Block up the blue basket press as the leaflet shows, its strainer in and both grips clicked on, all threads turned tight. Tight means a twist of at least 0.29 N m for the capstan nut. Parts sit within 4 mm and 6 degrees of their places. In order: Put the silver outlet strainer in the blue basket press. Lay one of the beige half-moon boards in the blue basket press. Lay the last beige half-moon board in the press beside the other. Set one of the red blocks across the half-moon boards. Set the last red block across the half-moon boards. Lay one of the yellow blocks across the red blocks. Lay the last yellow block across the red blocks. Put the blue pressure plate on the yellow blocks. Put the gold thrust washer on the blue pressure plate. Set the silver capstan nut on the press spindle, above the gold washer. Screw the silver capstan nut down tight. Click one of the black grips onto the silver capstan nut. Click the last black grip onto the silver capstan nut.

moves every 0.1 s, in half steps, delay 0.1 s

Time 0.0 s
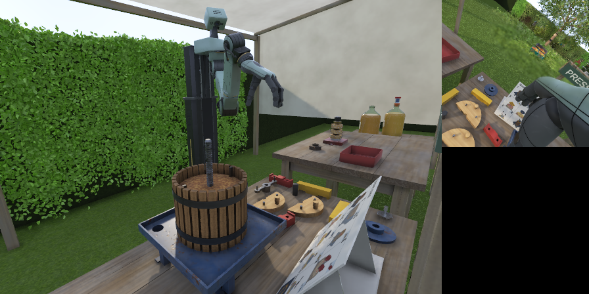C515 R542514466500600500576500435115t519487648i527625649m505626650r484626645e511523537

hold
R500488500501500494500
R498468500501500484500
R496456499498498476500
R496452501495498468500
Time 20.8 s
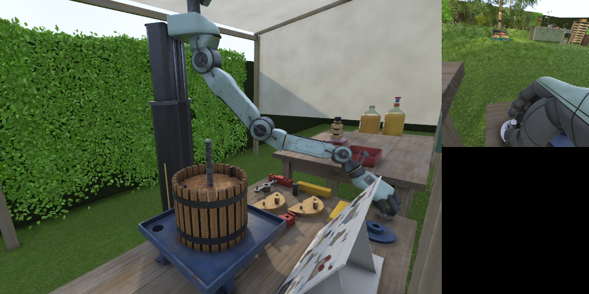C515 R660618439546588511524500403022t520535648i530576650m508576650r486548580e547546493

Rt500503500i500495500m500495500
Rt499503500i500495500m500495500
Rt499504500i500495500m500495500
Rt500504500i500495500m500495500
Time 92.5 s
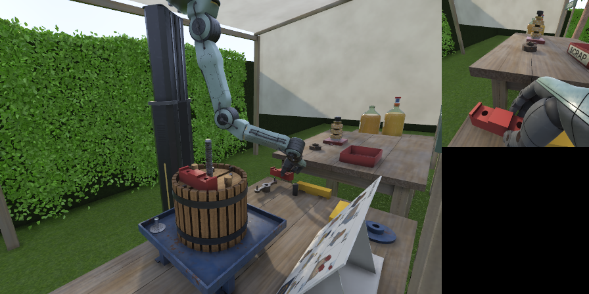C515 R585611519471587540581500558029t520532648i530579650m508579649r487550569e505535510

R494420452501534504500
R491422447501536504500
R493426444501536504500
R492434442501536504500
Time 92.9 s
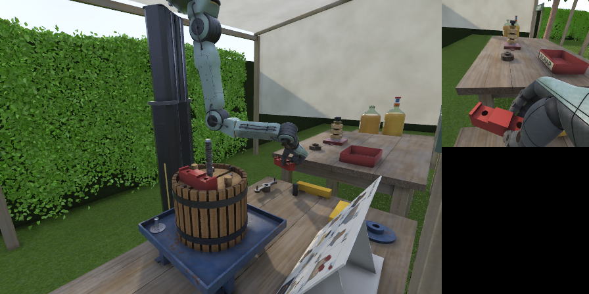C515 R584592509482587547594502533029t520532648i530579650m508579649r487552567e495536513

R492440440501536504500
R492444440501536504500
R490446441501536504500
R488450443501536504500
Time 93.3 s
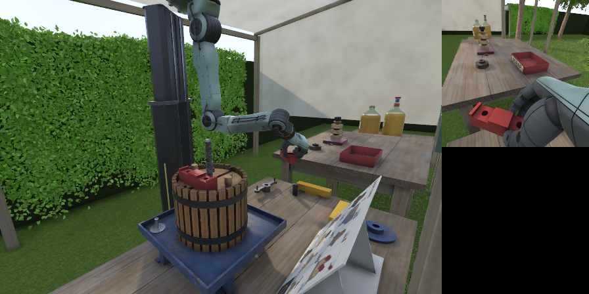C515 R583580498492586550600504509029t520532648i530579650m508579649r487552567e490537515

R486454443500536502500
R484458442500536502500
R483460444500536502500
R481462444498536502500
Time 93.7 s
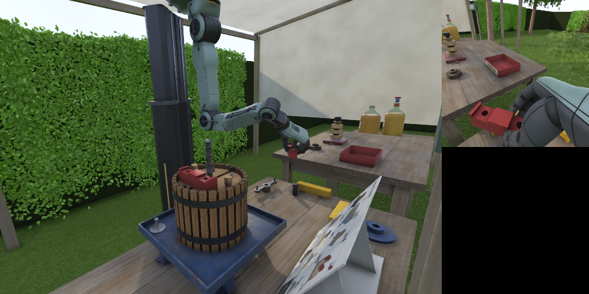C515 R580568483507586551597505478029t520532648i530579650m508579649r487552567e488537517

R479464445498536502500
R475466447498536502500
R473470448498538502500
R469472450498538502500
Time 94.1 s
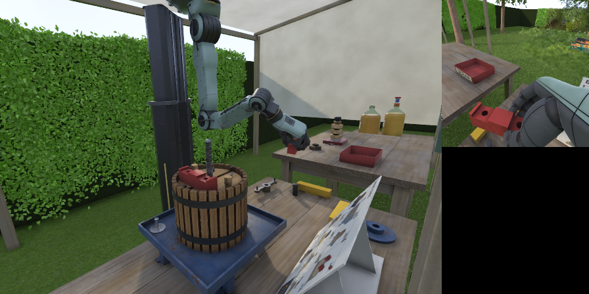C515 R576559471520586546587506451029t520532648i530579650m508579649r487552567e485537519

R467474451498536502500
R466476453498536502500
R462478456498536500500
R460480456498536500500
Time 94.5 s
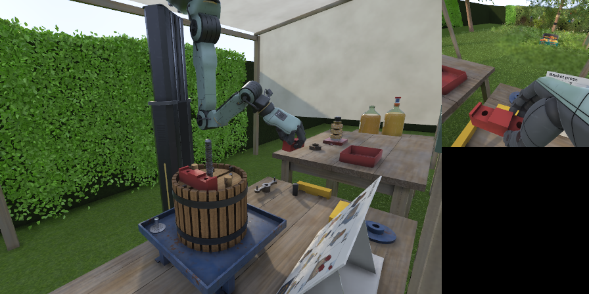C515 R569554460531587538570507429029t520532648i530579650m508579649r487552567e483537522

R459482458498536500500
R457484461498536500500
R455486461498536500500
R453486463498536500500
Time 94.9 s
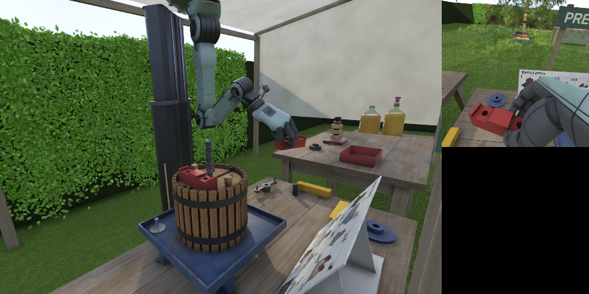C515 R562550451540587529550506414029t520532648i530579650m508579649r487552567e481537527

R452488466498538502500
R450490466498538502500
R450492468498536500500
R448494470496536501500
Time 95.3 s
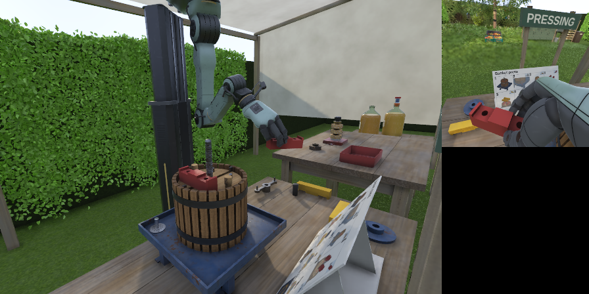C515 R551547442546587516524505403029t520532648i530579650m508579649r487552567e480536531

R446494470496536501500
R444494471498536500500
R442496471498538500500
R440496471496538501500
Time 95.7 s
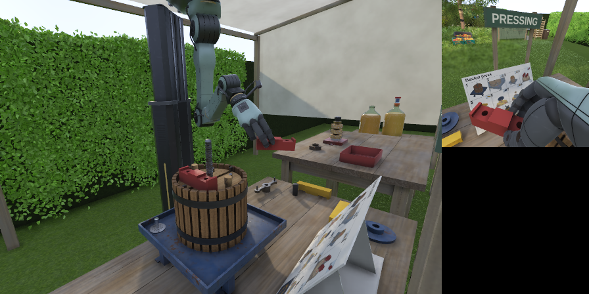C515 R538545434549587499493503400029t520532648i530579650m508579649r487552567e479536535

R439498474498536500500
R435500474498536500500
R431502475498538500500
R427502476498538500500
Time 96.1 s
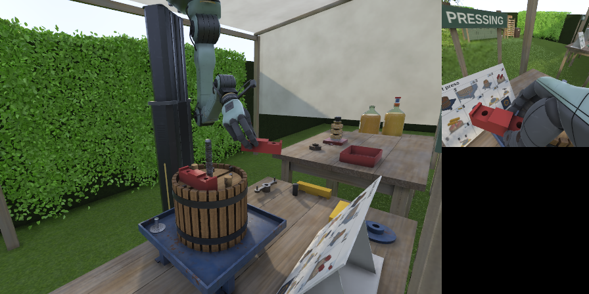C515 R524544427547587484465502406029t520532648i530579650m508579649r487552567e479535538

R425504474498536500500
R418506473498536502500
R417508475498534502500
R430512481498528502500
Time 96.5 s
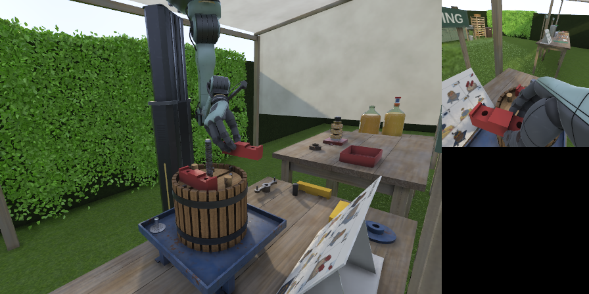C515 R507545421541586471440501420029t520532648i530579650m508579649r487552567e481535540

R447512487498520502500
R470508493500512502500
hold
R500502500500500500500
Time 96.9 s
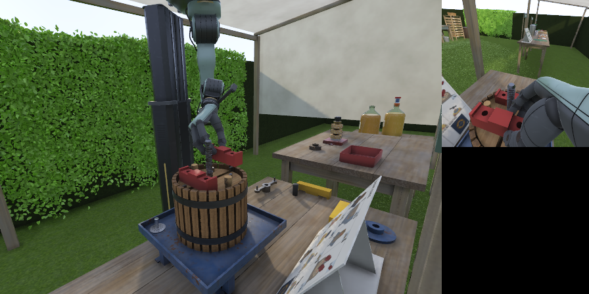C515 R495547418535586464428500430029t520532648i530579650m508579649r487552567e483535540

hold
R500500500
R500500498
R495510495496500499500
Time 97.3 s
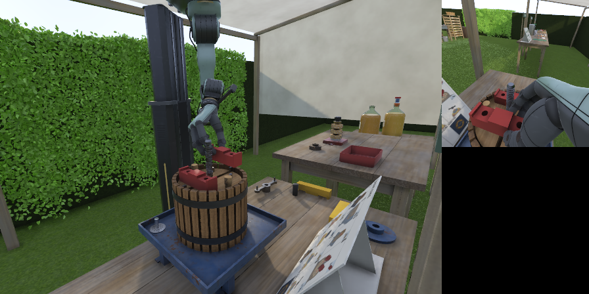C515 R495547417535586464428500430029t520532648i530579650m508579649r487552567e483535540

R492520491492498499500
R493526493494498499500
R496530499
R500524500
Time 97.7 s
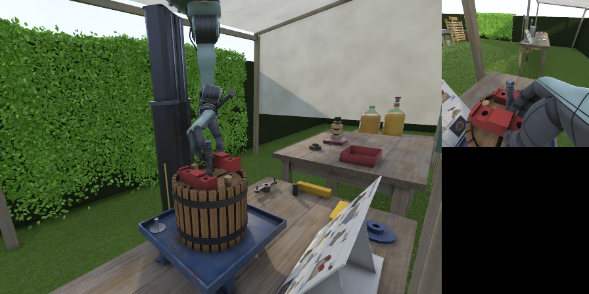C515 R493552416536585461429498430029t520532648i530579650m508579649r487552567e483534542

R500518500
R500516500t501519495m500491497
R500516500
R500516502
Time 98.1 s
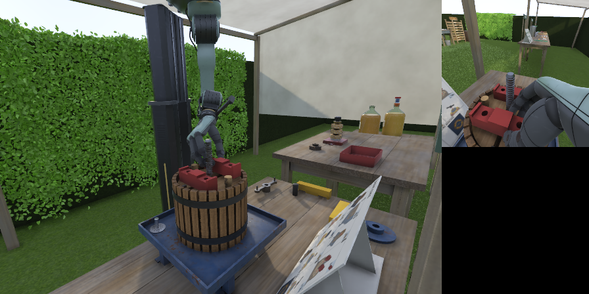C515 R493556416536585461429498430029t520532648i530579650m508579649r487552567e483534544

R500514502
R500508500
hold
hold
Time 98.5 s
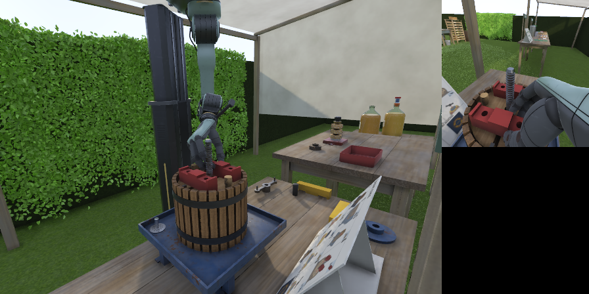C515 R494559416536585461429498430029t519532648i531579650m508579649r487552567e483534545

Rt501514497i499493498m500493498
Rt500505499i500498499m500498499
Rt500499500i500501500m500501500
hold
Rt500499500i500501500
Rm500501500
Rt500497500i500503500m500503500
Rt500495500i500505500m500506500r500498503
Rr500497507
Rt500498500m500503500r500497508
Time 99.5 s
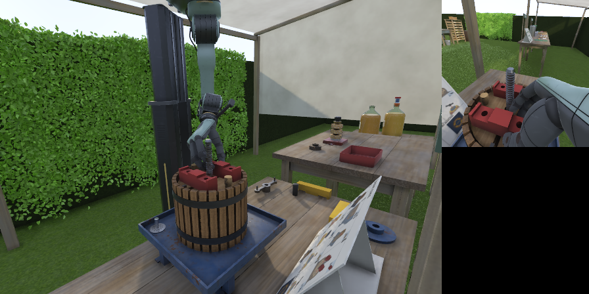C515 R494559416536585461429498430038t519527649i531584650m508584650r487551568e483534545

R500496500r500499507
R500478500t500501500r500500505
R500456500r500500504
R500440500
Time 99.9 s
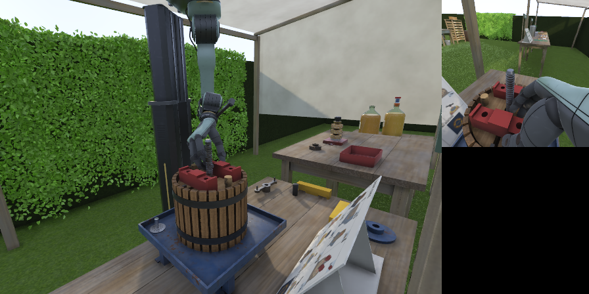C515 R494558416536585461429498430043t519525649i531586650m508587650r487549577e483534545

R500436500
R500446500
R500462500
R502480498
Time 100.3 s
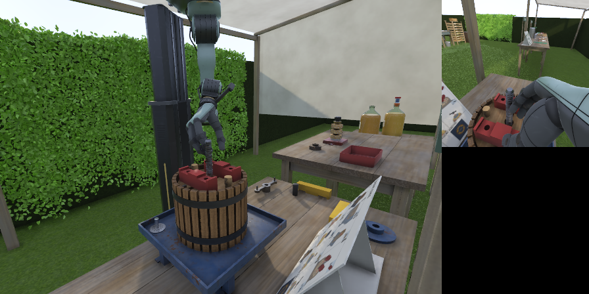C515 R493545416536585461429498430042t519526649i531586650m508587650r487549580e483535540

hold
R500500500
hold
R503500504t500498500i500502500m500502500
R521508517502498500500t500494500i500506500m500505500
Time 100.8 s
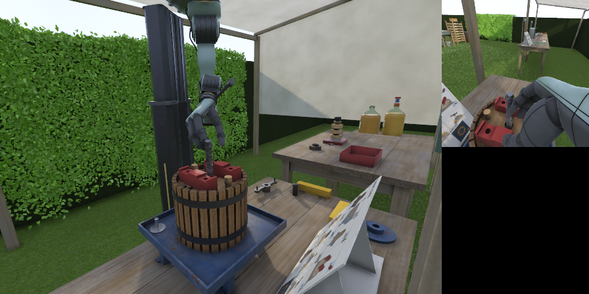C515 R494541416536585461429498430042t519526649i531586650m508587650r487549580e484535538

R544514531t500493500i500507500m500507500
R568512533506494501500m500505500
R586504530511488502500
R597500522515484504500
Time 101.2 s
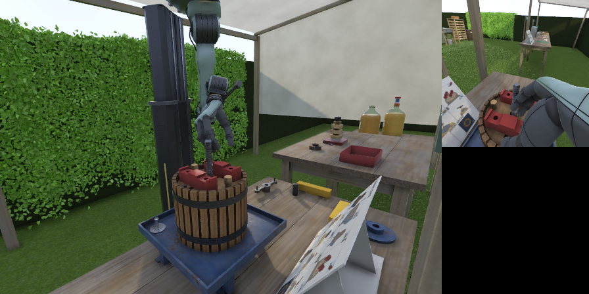C515 R503544421537586464431500428055t519520649i531593650m508593650r487549580e480535541

R602496515519480505500
R605496511522476509500
R605498507524474510500
R596502502522472509500
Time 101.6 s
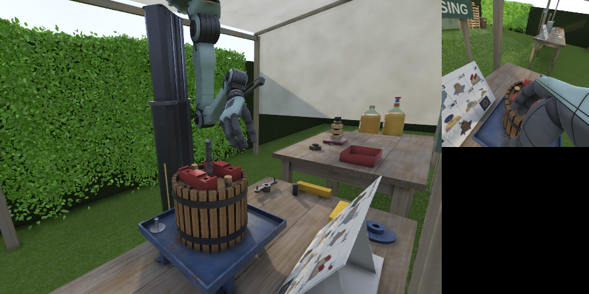C515 R521543426537590477439505421056t519519649i531594650m508594650r487549580e481537527

R583504500519470505500
R571506498517468503500
R562508498514466502500
R560512498512466502500
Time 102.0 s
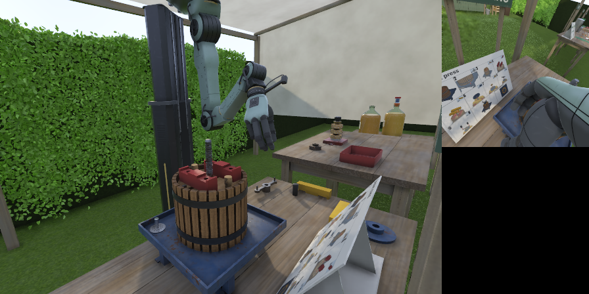C515 R541545428533594499456514411056t519519649i531594650m508594650r487549580e491537513

R560514496511466502500
R560518496508464501500
R558520496508464499500
R558524496508466497500
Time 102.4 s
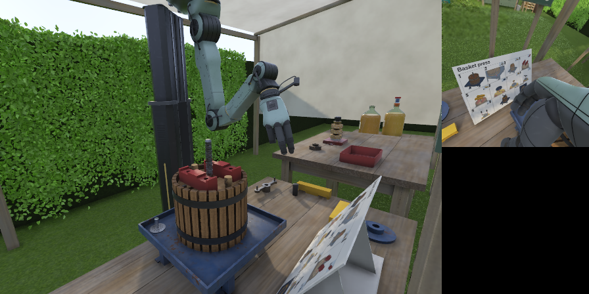C515 R556548428528594517484522404056t519519649i531594650m508594650r487549580e497535505

R560528496505466495500
R562532496501464494500
R562538496499464494500
R562544496497466492500
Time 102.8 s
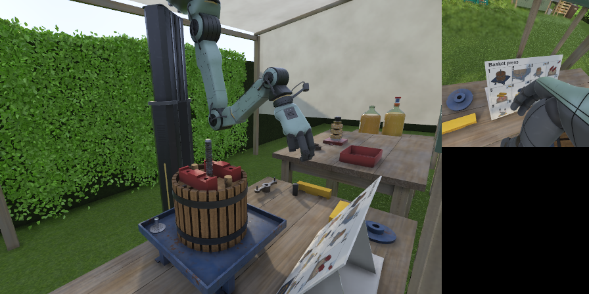C515 R570555428524593528510526404056t519519649i531594650m508594650r487549580e501534500

R560548498494466491500
R558552496490466489500
R558556496488468488500
R556564497488470488500
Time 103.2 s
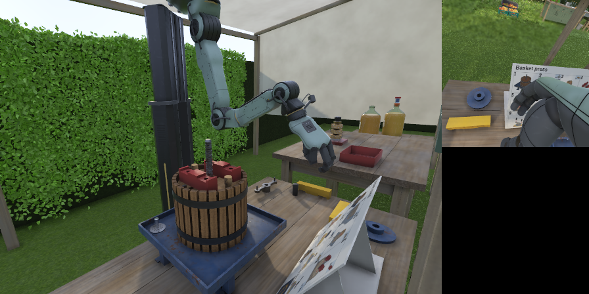C515 R581564428520593531534523409056t519519649i531594650m508594650r487549580e503533498

R554570497486470488500
R552576497484470489500
R552582497484470489500
R548586498486470490500
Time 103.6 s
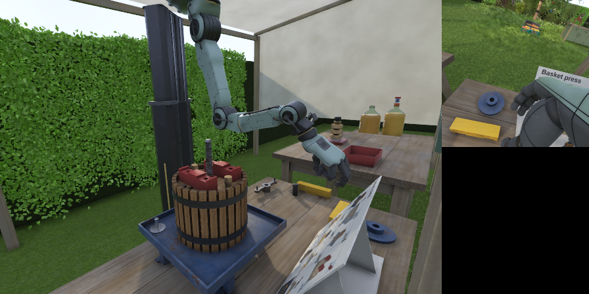C515 R595580427520594527559510420056t519519649i531594650m508594650r487549580e505533497

R542586497488474492500
R532574499491484495500
R520556501495492497500
R510530500
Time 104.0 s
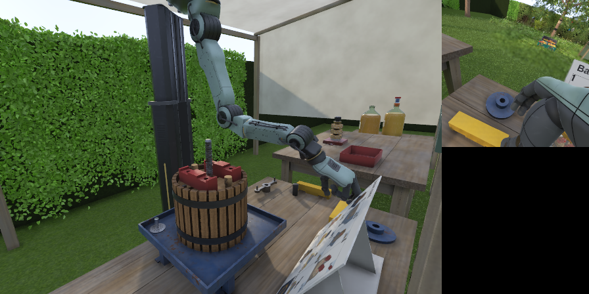C515 R605598426520595524574502433056t519519649i531594650m508594650r487549580e511530492

R502510500
hold
hold
R502518510
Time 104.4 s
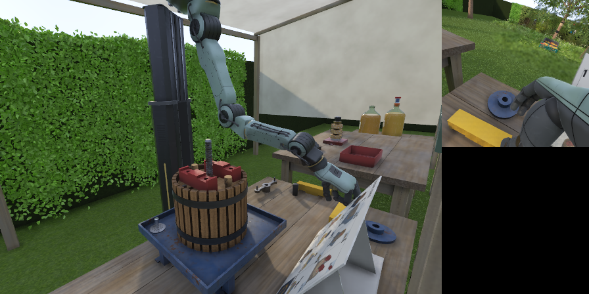C515 R606602427520595524575500434056t519519649i531594650m508594650r487549580e512529491

R506538521498502500500
R509550527
R513550526500502500500
R516550524
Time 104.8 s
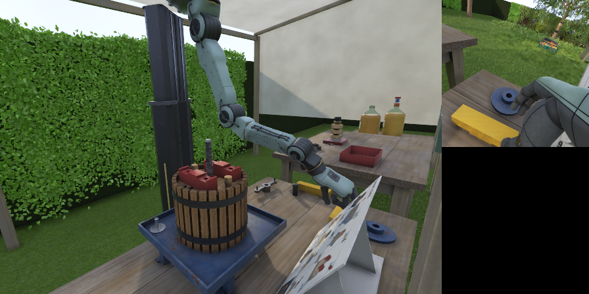C515 R607609430520595523574500433056t519519649i531594650m508594650r487549580e513530492

R515546520i500499500m500499500
R513536516
R510526511
R507512505
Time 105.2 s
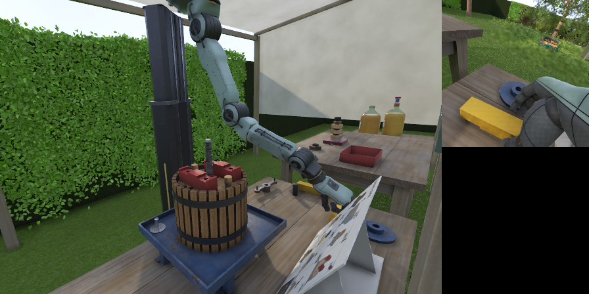C515 R610618434520595523574500433056t519519649i531593650m508593650r487549580e517528491

hold
hold
Rt500502500i500498500m500498500
Rt500505500i500495500m500495500
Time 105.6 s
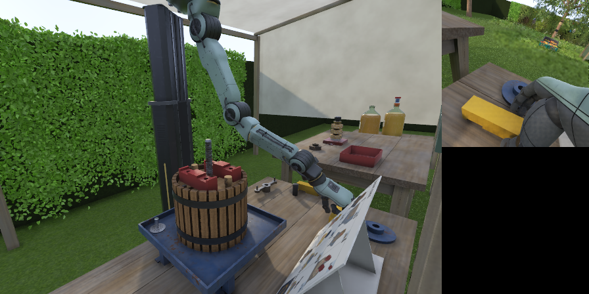C515 R611621435521595523574500433055t519518649i531593650m508593650r487549580e518527490

Rm500495500
Rt500505500i500495500m500495500
Rt500504500i500495500m500495500
Rt500504500i500495500m500495500
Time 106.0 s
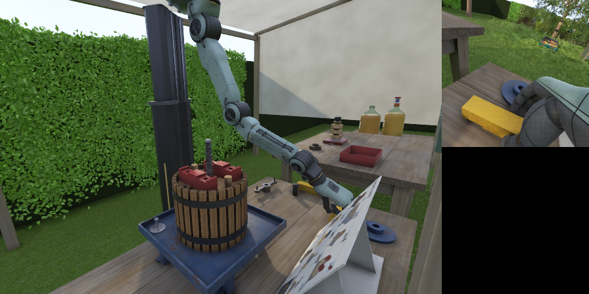C515 R611621435521595523574500433044t519524649i531587650m508587650r487549580e518527490

Rt500504500i500495500m500495500
Rt500504500i500495500m500495500
Rt500504500i500495500m500495500
Rt500499500i500495500m500498500
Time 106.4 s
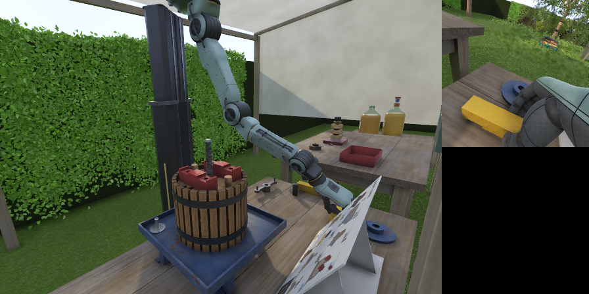C515 R611621435521595523574500433034t520528649i531581650m508581650r487549580e518527490

Rt500508498i500497499m500497498r500500499
Rt501517496i499494498m500494497r500500496
Rt502525494i499491497m500491496
R500500500t502522494r500500496
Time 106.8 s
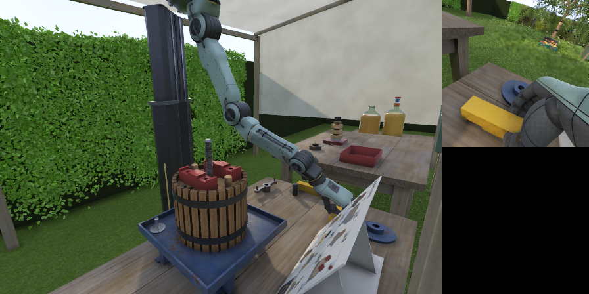C515 R611621435520595523574500433031t519529648i531580650m508580649r487549577e518527490

Rt502522494i498489497m499489496r500500497
Ri498489497r500500497
Rr500500497
R498496500r500501497
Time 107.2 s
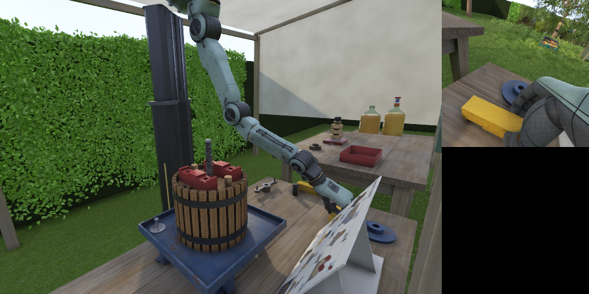C515 R611621435521595523574500433031t519530648i530580650m508580649r487549574e518527490

R484476499
R469454497r500501497
R456438493
R445432487
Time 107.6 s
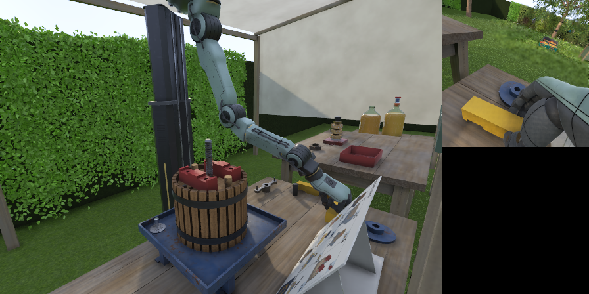C515 R608616435520595523574500432031t519530648i530580650m508580649r487550570e513530494

R440428482m500489497r500501498
R437426476
R435426472
R432428469
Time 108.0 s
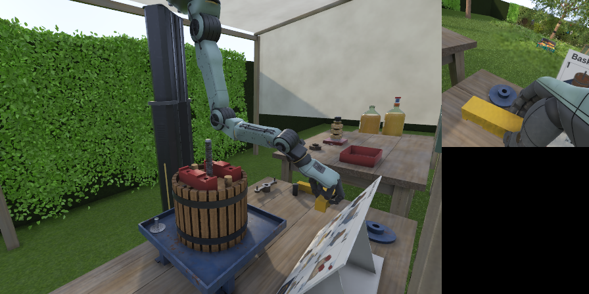C515 R593598430521595522574500432031t519530648i530580650m508580650r487551567e502534500

R429430465502502500500
R431430461
R430432459
R432434455
